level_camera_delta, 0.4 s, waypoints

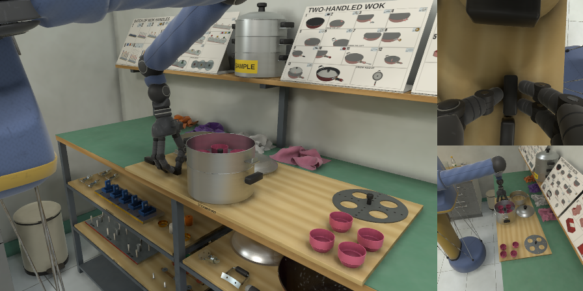R -163 435 1107, 17 97 -17, -70 -1 -72, 22, tips 0 -22 177, 15 22 178, -15 22 178. Camera 473, 0 31 95, 100 0 0

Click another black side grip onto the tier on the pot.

R501503500500500499480t500522490i500483494m500483494
